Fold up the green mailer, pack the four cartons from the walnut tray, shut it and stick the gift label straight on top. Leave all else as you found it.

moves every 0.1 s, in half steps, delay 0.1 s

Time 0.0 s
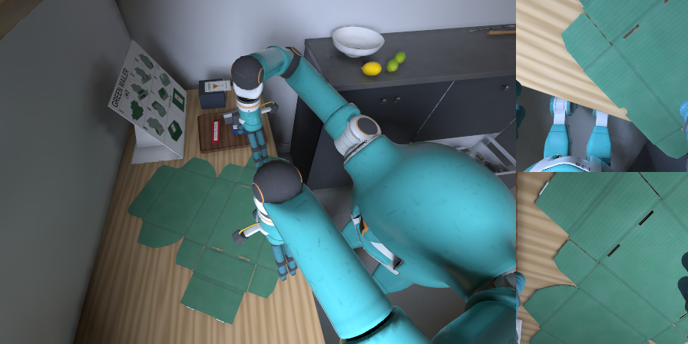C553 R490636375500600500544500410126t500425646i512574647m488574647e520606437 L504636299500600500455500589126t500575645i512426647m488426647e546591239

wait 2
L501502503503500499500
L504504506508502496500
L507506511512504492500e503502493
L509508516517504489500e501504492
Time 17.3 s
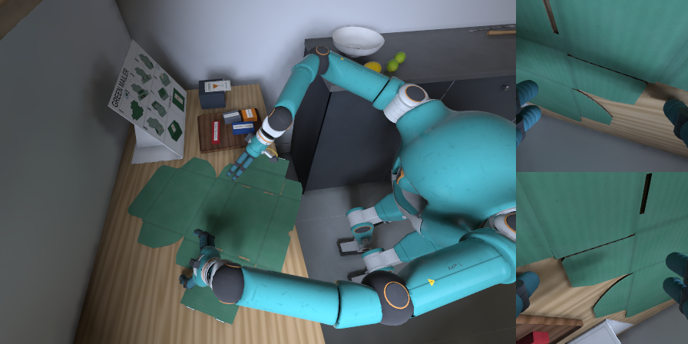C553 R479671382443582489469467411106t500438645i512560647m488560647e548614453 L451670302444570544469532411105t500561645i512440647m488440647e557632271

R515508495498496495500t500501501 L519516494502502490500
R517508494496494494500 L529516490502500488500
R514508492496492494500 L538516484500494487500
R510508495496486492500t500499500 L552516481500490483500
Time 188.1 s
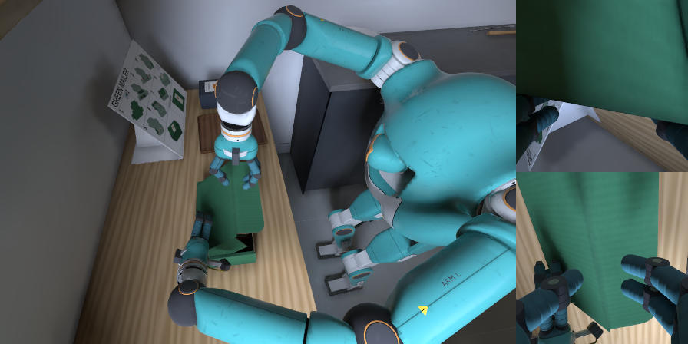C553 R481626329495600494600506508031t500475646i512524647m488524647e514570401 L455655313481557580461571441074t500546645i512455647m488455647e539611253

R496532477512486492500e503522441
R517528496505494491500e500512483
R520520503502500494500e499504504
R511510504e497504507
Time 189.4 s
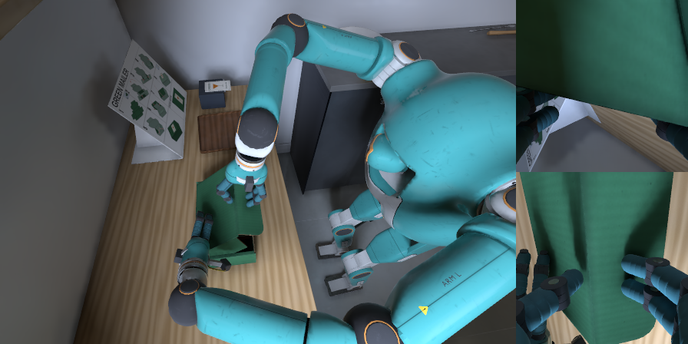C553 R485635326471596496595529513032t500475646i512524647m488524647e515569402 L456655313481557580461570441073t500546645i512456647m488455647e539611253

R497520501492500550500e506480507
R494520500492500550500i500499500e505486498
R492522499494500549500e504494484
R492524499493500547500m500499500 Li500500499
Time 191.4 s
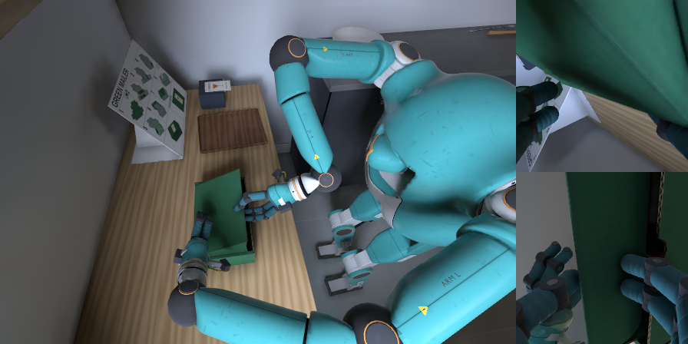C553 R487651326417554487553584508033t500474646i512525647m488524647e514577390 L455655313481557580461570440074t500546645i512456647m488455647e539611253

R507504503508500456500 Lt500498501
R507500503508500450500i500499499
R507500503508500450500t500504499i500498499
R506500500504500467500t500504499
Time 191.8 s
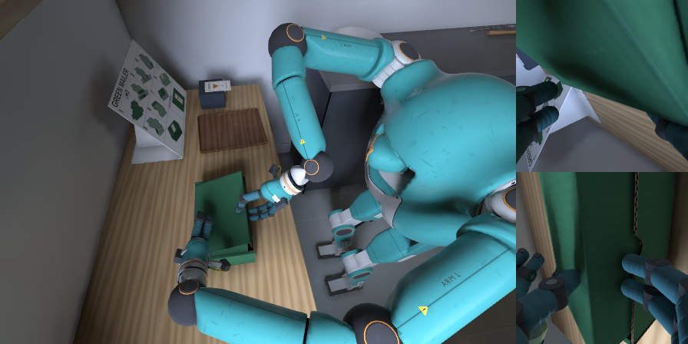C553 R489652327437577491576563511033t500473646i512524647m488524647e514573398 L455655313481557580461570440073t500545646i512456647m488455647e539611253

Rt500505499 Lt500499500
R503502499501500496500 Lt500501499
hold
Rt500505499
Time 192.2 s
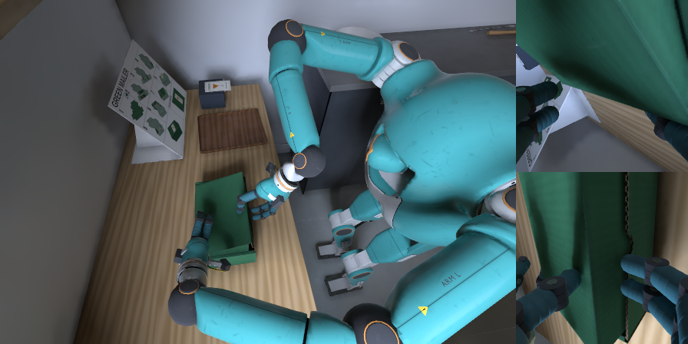C553 R490652327442581492580558512033t500474646i512524647m488524647e514573399 L455655313481557580461570440073t500545646i512456647m488455647e539611253

R500502500501500498500t500505499
R504508501502498484500e500498506
R506516502505496470500t500505499
R503520503505498470500
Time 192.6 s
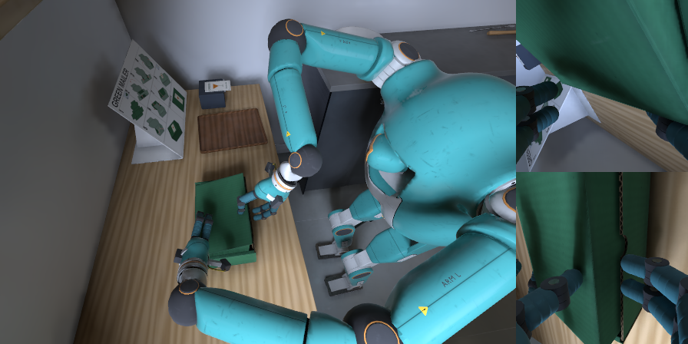C553 R490653327452587492586549514031t500475646i512524647m488524647e514573400 L455655313481557580461570440073t500546645i512456647m488455647e539611253

R503524503505500476500
R502524501501500485500
R502520501501500492500
R502518501500500494500t500502499
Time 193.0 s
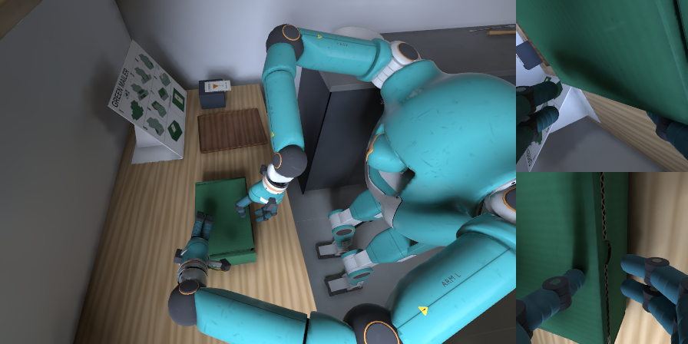C553 R491658327463593494592537515030t500477645i512524647m488524647e513576401 L455655313481557580461570440073t500546645i512456647m488455647e539611253

R500514500501500496500
R500510500t500501499
R500508500
R500506500
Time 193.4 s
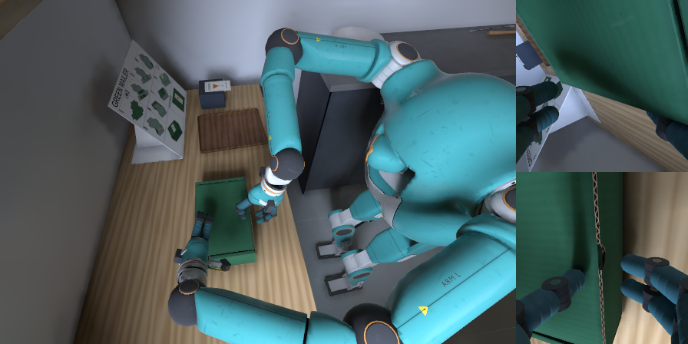C553 R491660327464593494592536515030t500477645i512524647m488524647e512578400 L455655313481557580461570440073t500546645i512456647m488455647e539611253

Rt500501500
Rt500500501
hold
R500500500 L498500499t500496500i500504500m500504500
R498480499 L491496495t500488500i500512500m500512500
R497456503499498502500t500498500i500501500m500501500 L485488490t500488500i500512500m500512500
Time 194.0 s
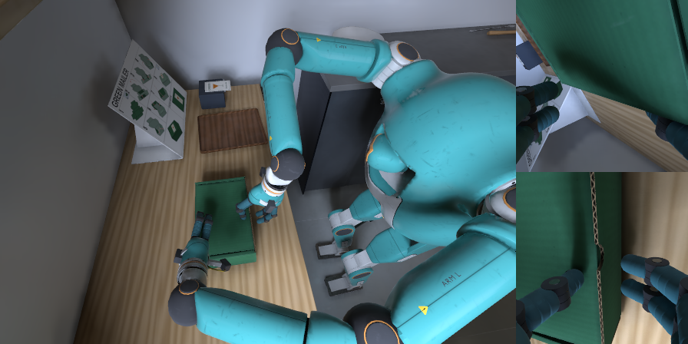C553 R491659327464593494592536515030t500476645i512524647m488524647e512577401 L455655313481557580461570440066t500542645i512459647m488459647e539611254

R486438525494494521500 L487480489t500488500i500512500m500512500
R474440552491492541500 L493476485t500488500i500512500m500512500
R462452586489490552500m500501500e513460592 L502466471t500488500i500512500m500512500
R453470608489490552500e514480616 L509458459t500488500i500512500m500512500
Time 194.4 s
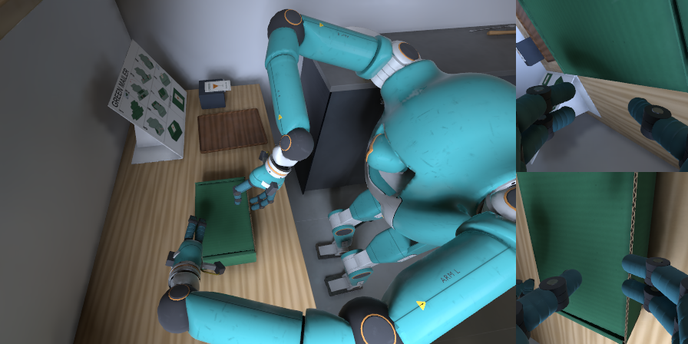C553 R484646341439578485576563517033t500474645i512525647m488525647e514569414 L453648307481557580461570440032t500525645i512476647m488475647e538608254

R455486615491492541500e517504626 L516450452t500497499i500503499m500503499
R460500618493494531500e524518624 L519450449t500489496i500509497m500509497
R463502616492496527500e534524620 L519458454498500499500t500498499i500502499m500502499
R462504618493496525500e546530622 L520472463494500500500t500489497i500509498m500509498
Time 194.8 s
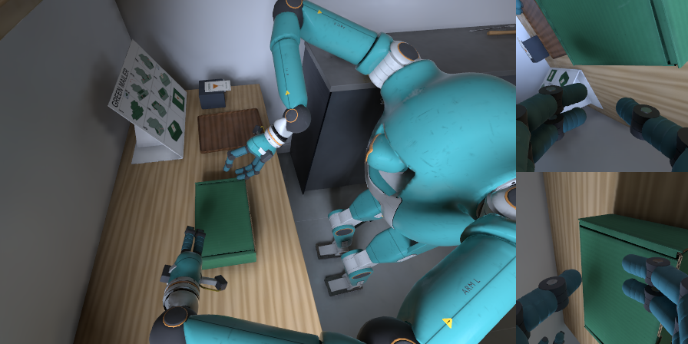C553 R475645366423560478558580516034t500474645i512525647m488525647e520571441 L457638297480558579461569439018t500517643i512482645m488482645e543602246

R464504621493498525500e558532620 L520484475480502501500t500485494i500512496m500512496
R467506622493498525500e569534613 L520496486468502501500t500502501i500499501m500499501
R472504622493498525500e578524606 L520494492461502501500t500497500i500503500m500503500
R480508623493498523500 L524502492460502498500t500511505i500492503m500493503
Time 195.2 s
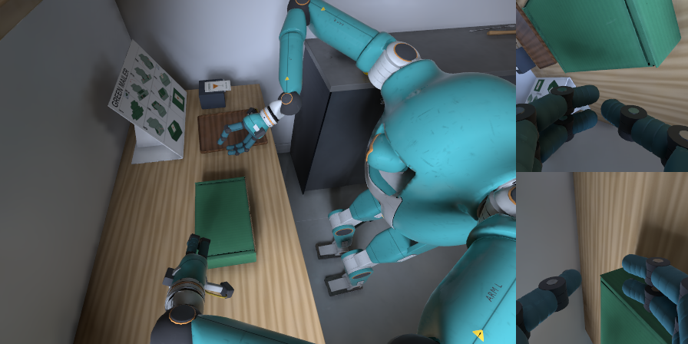C553 R469646393414545474543589512034t500474645i512525647m488525647e534577465 L462638294481575563460553425007t500512642i512487645m488487645e546594242

R488504624495500519500 L526500493460502498500i500495502m500496502
R495500628496504516500 L527496495461500501500e510448497
R505504634497506514500 L529502498461500501500e508452501
R516504636497504514500 L529502502461502501500e504458506
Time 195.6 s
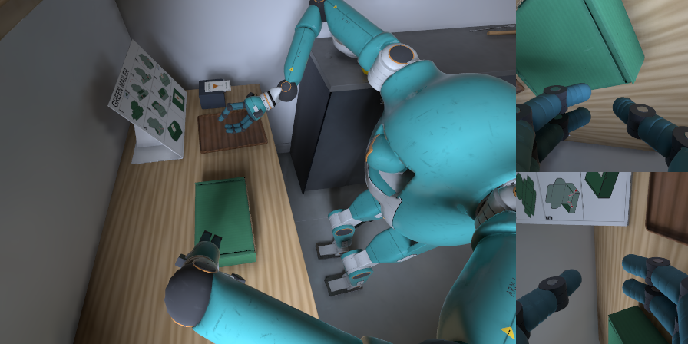C553 R468646417410535475534594509034t500474645i512525647m488525647e555580481 L467637292481588543460533414018t500518645i512482646m488483646e548584241

R521506638497504514500 L533506504460502498500e500460511
R524504641497504514500 L532504506464502499500
R526504638497506514500 L520502503477500500500
R528506632497506514500
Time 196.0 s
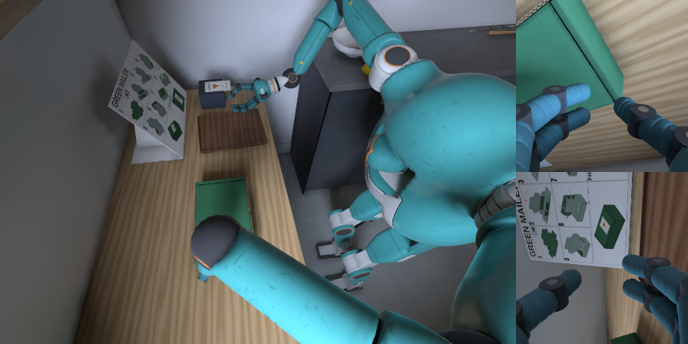C553 R473647448406525478525597506034t500474645i512525647m488525647e572578487 L473639293481596520459511409019t500519645i512482646m488483646e548577243

R526508625496504516500
R522508617496504516500
R518510607497504514500
R510512593498506512500
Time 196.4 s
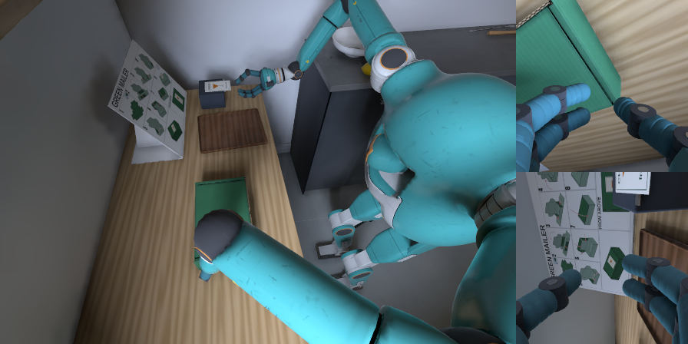C553 R478649474403515480514599503034t500474645i512525647m488525647e576577488 L473639293481596520459511409019t500519645i512482646m488483646e548577243

R502518580497506509500
R493526566497506507500
R484544554499506502500
R480558542501506498500
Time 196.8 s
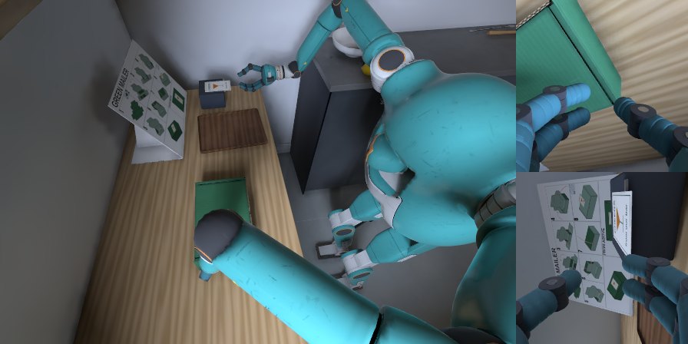C553 R477655489402510483510600501034t500474645i512525647m488525647e568583487 L473639292481596520459511409019t500519645i512482646m488483646e548577243

R488542526
R497516509500504500500
hold
hold
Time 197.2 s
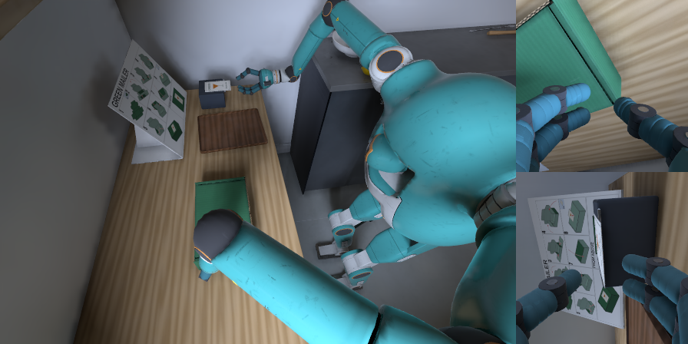C553 R476660492402510486510599501034t500474645i512525647m488525647e564587486 L473639293481596520459511409019t500519645i512482646m488483646e548577243

hold
hold
R475502497
R453504493
R448502491
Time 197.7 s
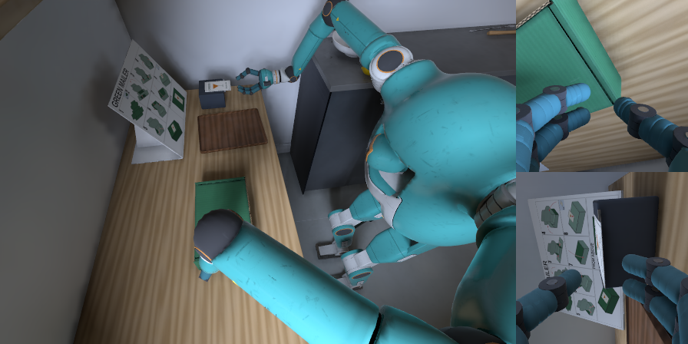C553 R472660491402510486510599501034t500474645i512525647m488525647e561589486 L473639293481596520459511409019t500519645i512482646m488483646e548577243

R458500493
R467500496
R475500497
R486500497
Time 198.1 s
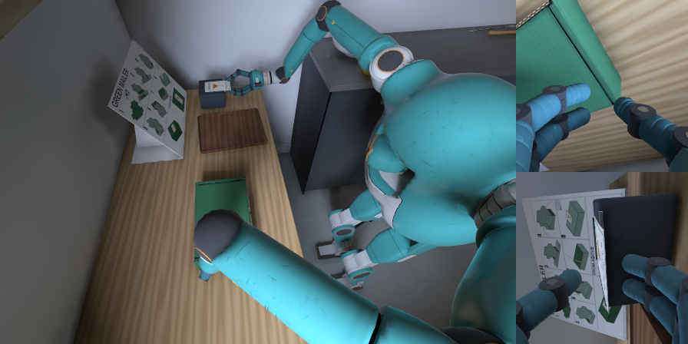C553 R464660490402510486510599501034t500474645i512525647m488525647e558591484 L473639292481596520459511409019t500519645i512482646m488483646e548577243

hold
R500500500
hold
Rt500504500i500495500m500495500
Rt500505500i500494500
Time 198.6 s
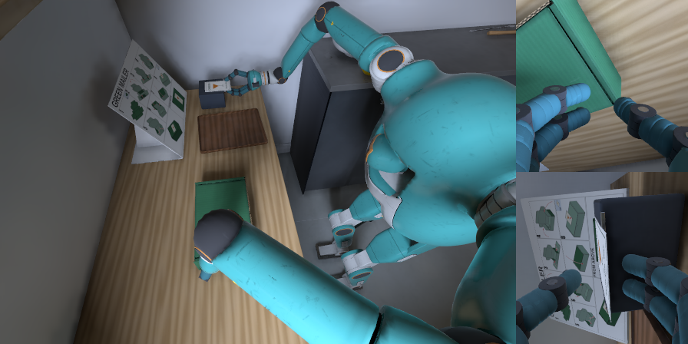C553 R463660490402510486510599501033t500475645i512524647m488524647e558591484 L473639293481596520459511409019t500519645i512482646m488483646e548577243

Rm500495500
Rt500505500i500494500m500495500
Rt500505500i500494500m500495500
Rt500505500i500494500m500495500
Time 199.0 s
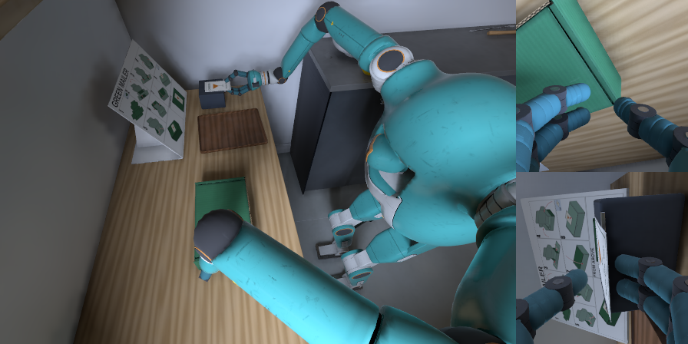C553 R463660490402510486510599501020t500481645i512517647m488518647e558591484 L473639293481596520459511409019t500519645i512482646m488483646e548577243

Rt500505500i500494500m500494500
Rt500505500i500494500m500495500
Rt500505500i500494500m500494500
Rt500505500i500494500m500494500
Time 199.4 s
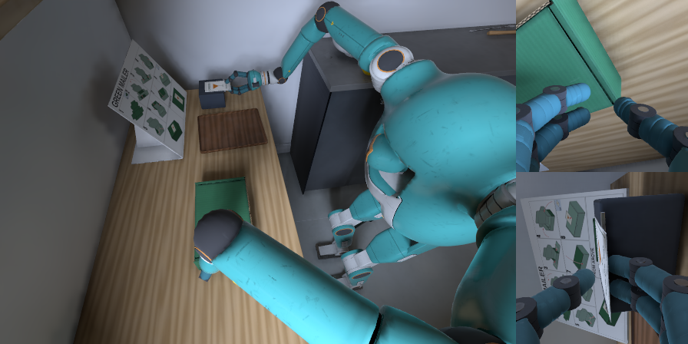C553 R463660490402510486510599501007t500487645i512510647m488512647e558591484 L473639292481596520459511409019t500519645i512482646m488483646e548577243

Rt500505500i500494500m500494500
Rt500505500m500494499
Rt500505500i500497499
Rt500503499i500496498m500498499
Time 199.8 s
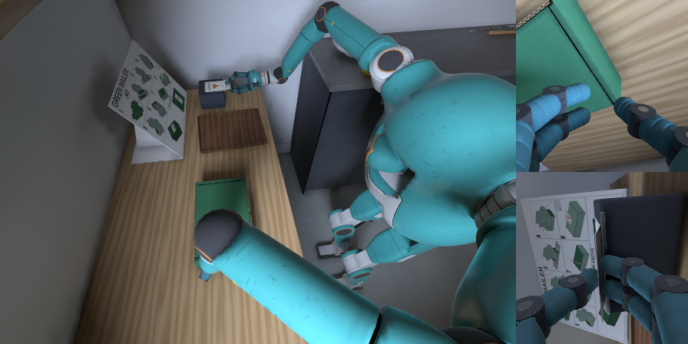C553 R463660490402510486510599501000t500491646i512506647m488506647e558591484 L473639293481596520459511409019t500519645i512482646m488483646e548577243

Rt500507496i500492496m500495497
Rt500511494i500489495m500491496
Rt500512494
Ri500489495m500491496
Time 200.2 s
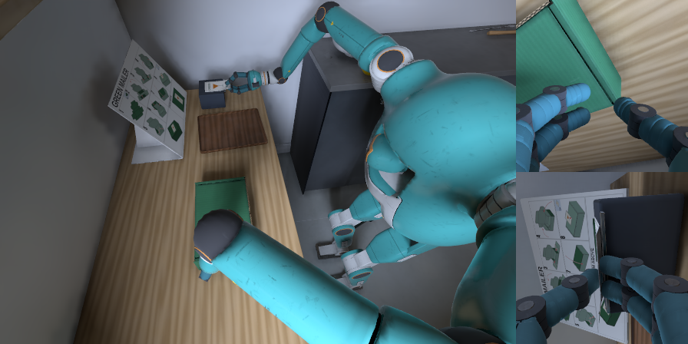C553 R463660490402510486510599501000t500492645i512505647m488505646e558591484 L473639292481596520459511409019t500519645i512482646m488483646e548577243

R500494500
R502488501
R510482502
R520476503
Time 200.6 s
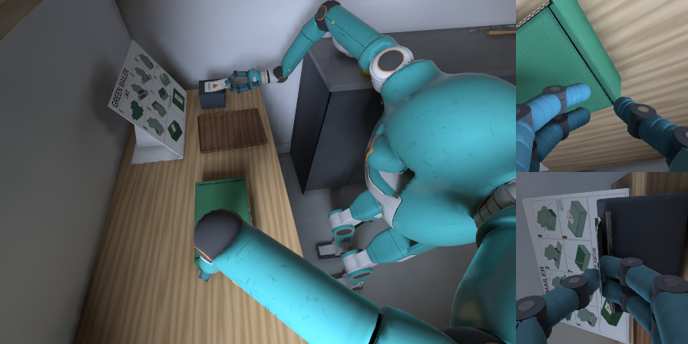C553 R463658490402510486510599501000t500492645i512505647m488505646e559589485 L473639292482596520459511409019t500519645i512482646m488483646e548577243

R528444504
R532416501
R521432484500498500500
R508468462
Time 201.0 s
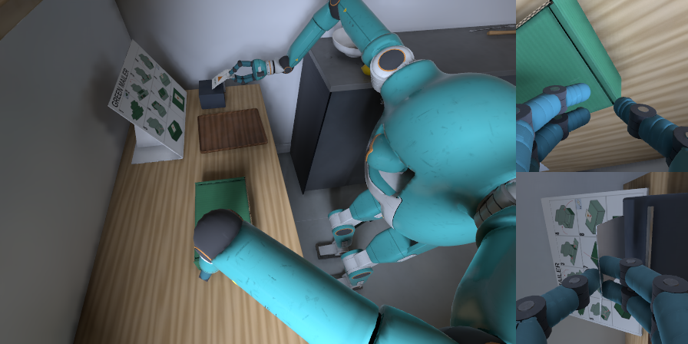C553 R469645490402510486510599501000t500492645i512504647m488505646e571580487 L473638293481596520459511409019t500519645i512482646m488483646e548577243

R499488434
R500490408
R503490382
R505494365500498500500
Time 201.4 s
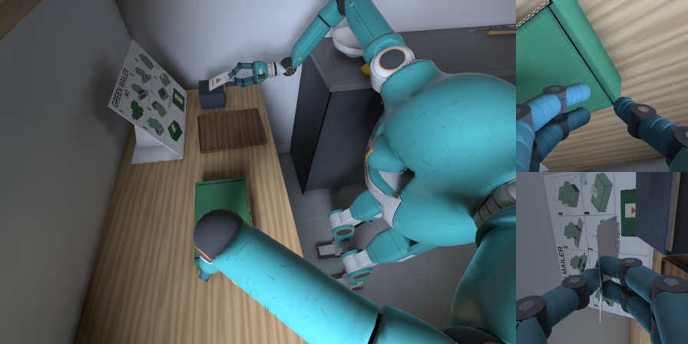C553 R469643471402510486510599501000t500492645i512504647m488505646e573578487 L473639293482596520459511409019t500519645i512482646m488483646e548577243

R505494350
R503496343
R505498344e432524483 L500500500
R507498349e414526472
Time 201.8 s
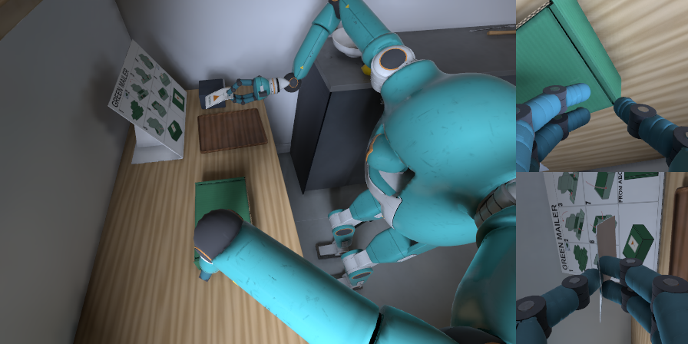C553 R470642438402510485510599501000t500492645i512504647m488505646e563582485 L473639293481596520459511409019t500519645i512482646m488483646e548577243

R507498360
R510502371
R509502378
R510500382500498500500e409536434
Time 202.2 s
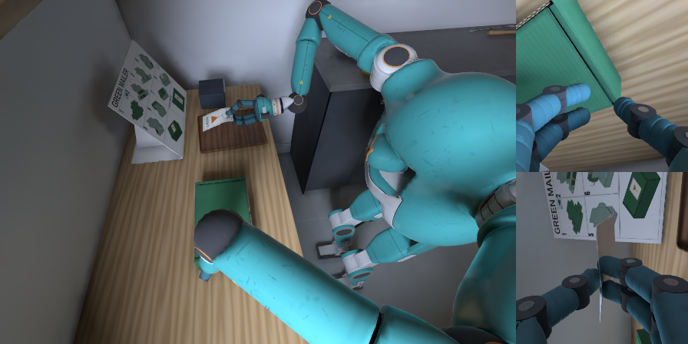C553 R472641409402510485510599501000t500492645i512504647m488505646e543590475 L473639293482596520459511409019t500519645i512482646m488483646e548577243

R510502382
R509502379
R509502379
R510502382e429538392
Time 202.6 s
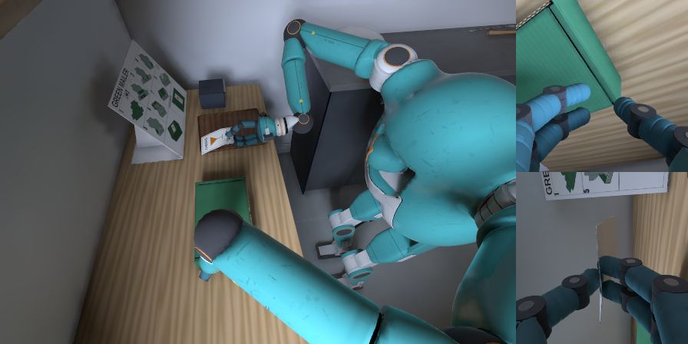C553 R475642380402510484510599501000t500492645i512504647m488505646e525599457 L473639293481596520459511409019t500519645i512482646m488483646e548577243

R512502383e437534387
R513504379e450536383
R513508379e462538384
R512504381500498500500
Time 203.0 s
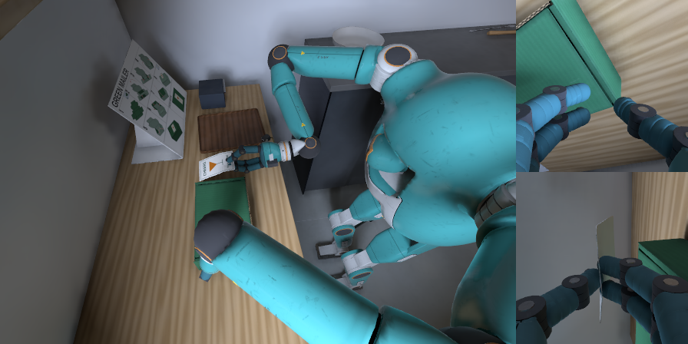C553 R477643354402510484510599501000t500492645i512504647m488505646e514607432 L473638293481596520459511409019t500519645i512482646m488483646e548577243

R514510382
R513506390
R509504429
hold
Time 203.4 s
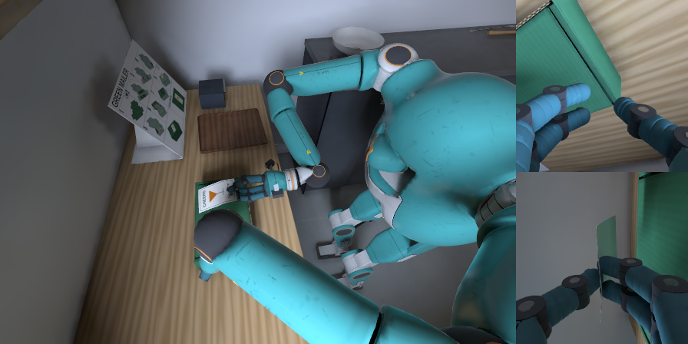C553 R480644335402510484510599501000t500492645i512504647m488505646e512613411 L473639292482596520459511409019t500519645i512482646m488483646e548577243

hold
hold
hold
hold
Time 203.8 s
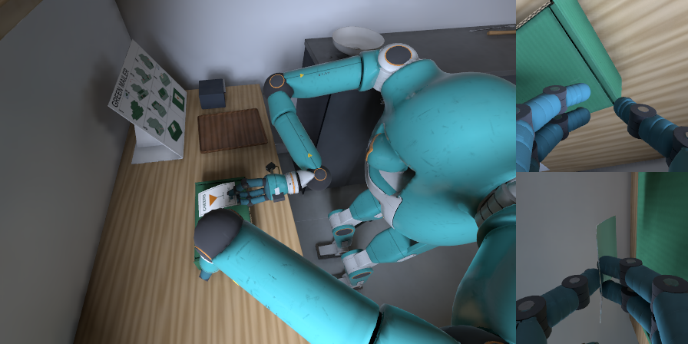C553 R479644335402510484510599501000t500492645i512504647m488505646e512613411 L473639293481596520459511409019t500519645i512482646m488483646e548577243

R500502500
hold
hold
R501500498
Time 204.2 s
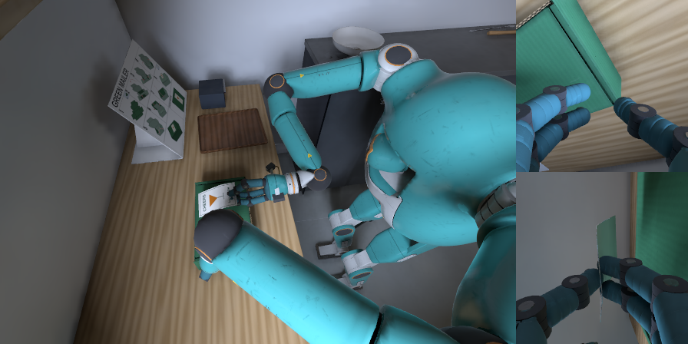C553 R479644335402510484510599501000t500492645i512504647m488505646e512613411 L473639293481596520459511409019t500519645i512482646m488483646e548577243

hold
R500500500
R498506499 L495500513
R496518500498500499500 L484502537
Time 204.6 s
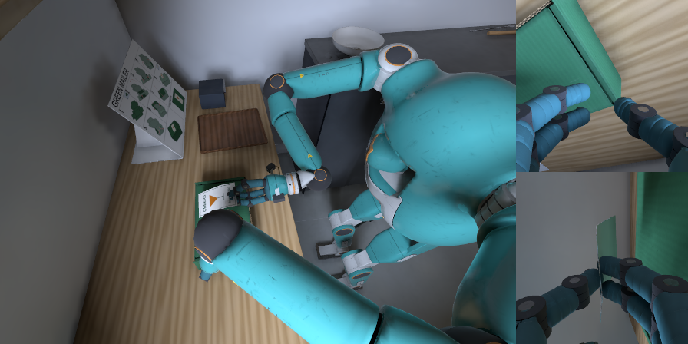C553 R479645335402510484510599501000t500492645i512504647m488505646e512613411 L473639293481596520459511409019t500519645i512482646m488483646e547577243

R494524500497500497500 L476504553
R496522499496500492500 L474504559
R499516497499500485500 L475502557
R502510501503500475500 L475502557
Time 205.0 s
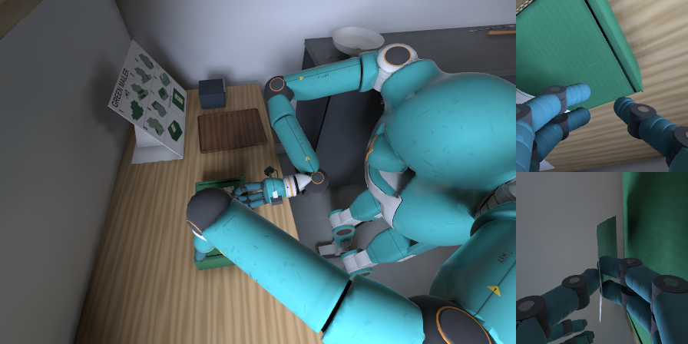C553 R479649335403516484516599500000t500492645i512504647m488505646e512616411 L467639305482596520459511409019t500519645i512482646m488483646e540579253

R502508501506500468500t500512494i500491496m500492497e494478515 L475502557e470500551
R502508501505498463500e494474515 L476502559e473500554
R502506501505498463500 L481502544e481502540
R500506500506500462500 L490502520
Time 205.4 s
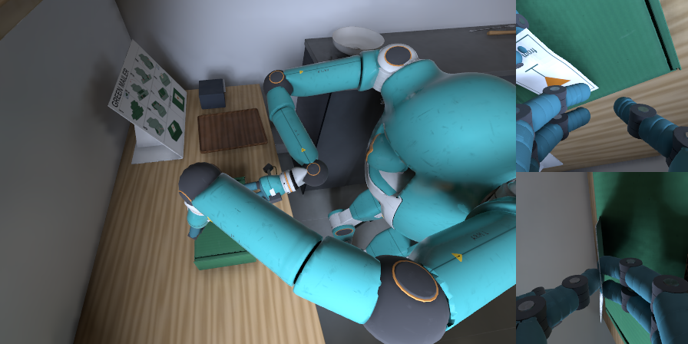C553 R479652335410541484541591503000t500492645i512505647m488506646e511611415 L462640317482596520459511409019t500519645i512482646m488483646e535579263

R501506498505500470500
L500498500
R500500500501500496500
hold
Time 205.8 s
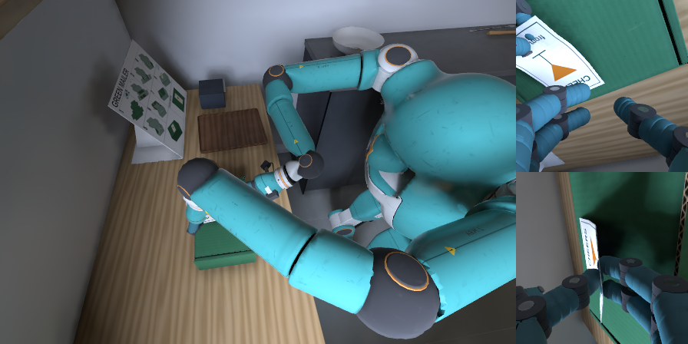C553 R479653335416553485553585505000t500492645i512505647m488506646e511609416 L462640317481596520459511409019t500519645i512482646m488483646e534579264

hold
L490514537
L483528575
R499502502 L485540574
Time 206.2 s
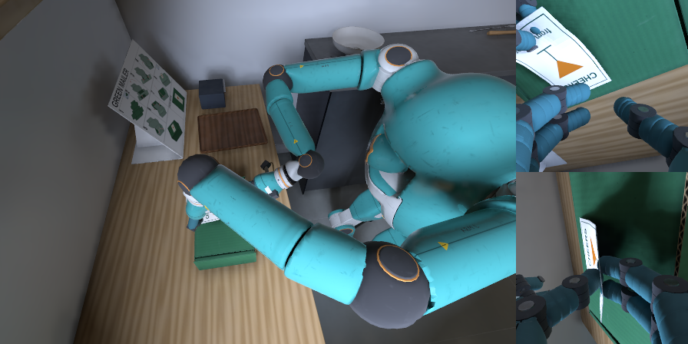C553 R479653335416553485553585505000t500492645i512505647m488506646e511609415 L460644327482596520459511409019t500519645i512482646m488483646e532582270

L491544546
L497546520
L498542510e495516513
L499530504
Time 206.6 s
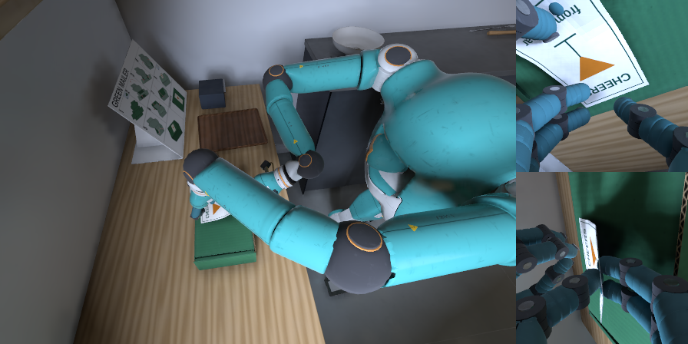C553 R479653335416553485553585506000t500492645i512505647m488506646e511609415 L459652331482596520459511409019t500519645i512482646m488483646e529587276

L501520503
L502514501
hold
hold
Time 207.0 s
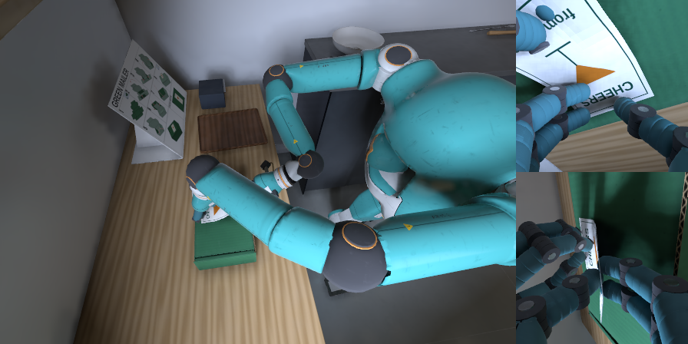C553 R479653335416553485553585505000t500492645i512505647m488506646e511609415 L459655332481596520459511409019t500519645i512482646m488483646e529588276

Rm500491496
L500504500
L500510500
L500516500
L501520498
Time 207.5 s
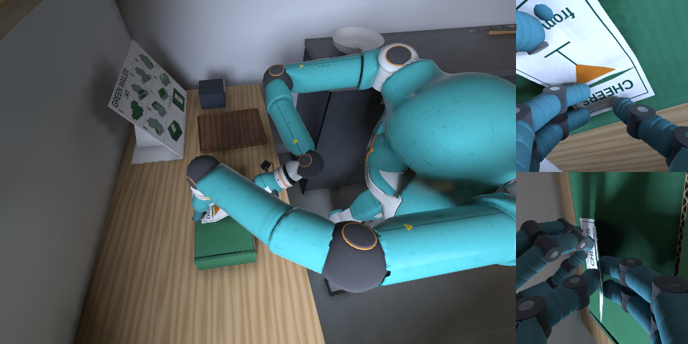C553 R479653335416553485553585505000t500492645i512505647m488506646e511609415 L459656332481596520459511409016t500516644i512482646m488483646e529588276

L501522498t500503502
R500500500 L503524499t500505502
L502524501t500506503
Lt500507503
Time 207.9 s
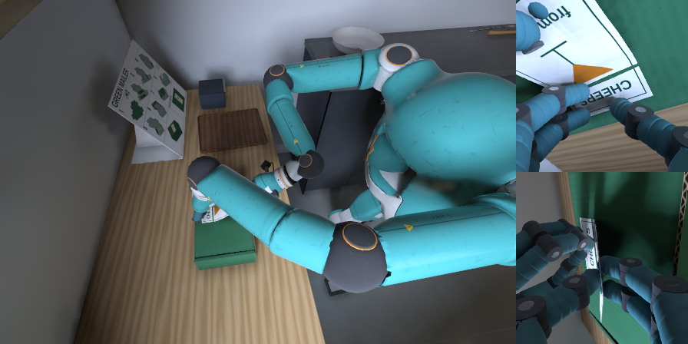C553 R480653335416553485553585505000t500492645i512505647m488506646e511609416 L459656332480596520459510409016t500515643i512482646m488483646e529588276

Lt500508504
hold
Rt500509496i500493498m500493497 L502526501t500509504
Rt500503499i500498499m500498499 L502528501t500510504
Rt500499500i500501500m500501500 Lt500511505i500501501
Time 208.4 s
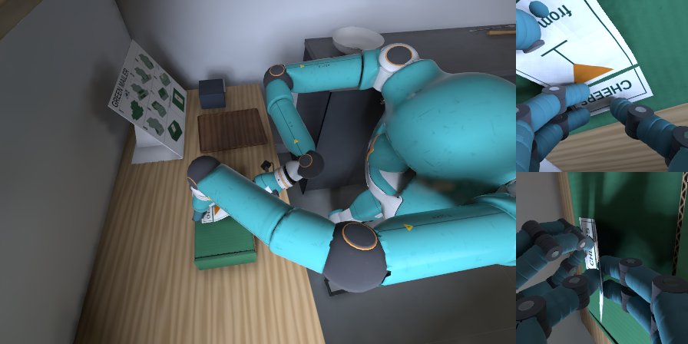C553 R480653335416553485553585505000t500492645i512505647m488506646e511609416 L459656332480596519459510409016t500515644i512482646m488483646e529588276

Rt500498500i500502500m500502500 L502530501
Rt500497500i500504500m500503500 Lt500512505
Rt500496500i500505500m500504500 Lt500512505
Rt500492500i500512499m500510499 Lt500513505
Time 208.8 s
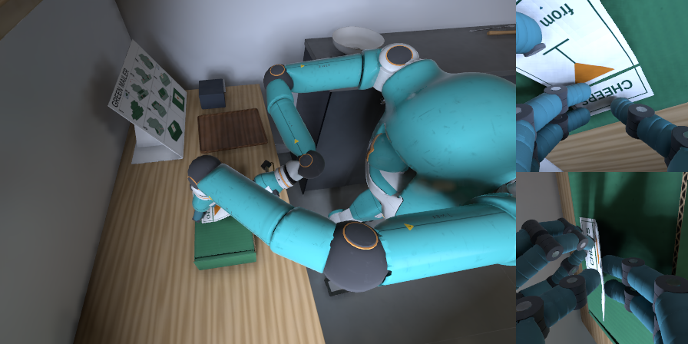C553 R480653335416553485553585506003t500489645i512508647m488510647e511609416 L459656332480596519459510409016t500516644i512483647m488483646e529588277

Ri500513499m500510499 L501532498i500499500
Rt500495500i500511498m500509499 Lt500514505
Ri500507498 Lt500515505
hold
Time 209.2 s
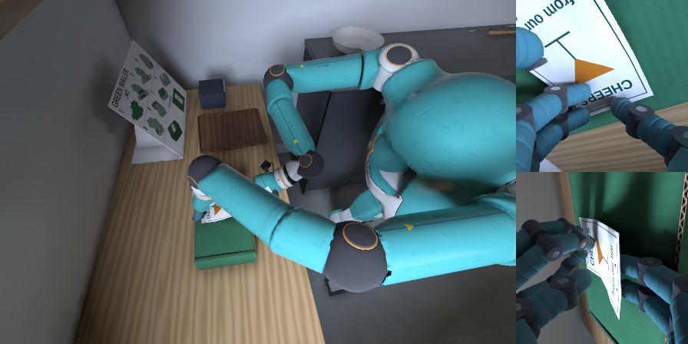C553 R479653335416553485552585505022t500482645i512521646m488522646e511609416 L459656332480596519459510409016t500516644i512483647m488483646e529588276

Ri500502499 Lt500516505
Ri500501500m500498500 Lt500517505i500499500
Ri500499500m500497500
Rm500496500 Lt500518505
Ri500498500m500496500
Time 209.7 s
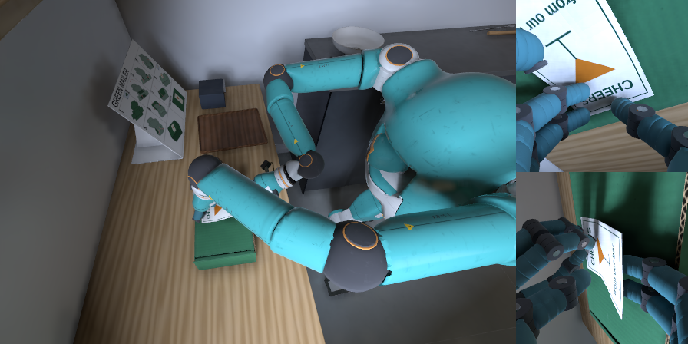C553 R480653335416553485552585505022t500482645i512521646m488521647e511609416 L459655332480596519459510409017t500517645i512482647m488483646e529588277

R502500501i500497501m500496500
R506500502
R508500501
R510500502m500498499
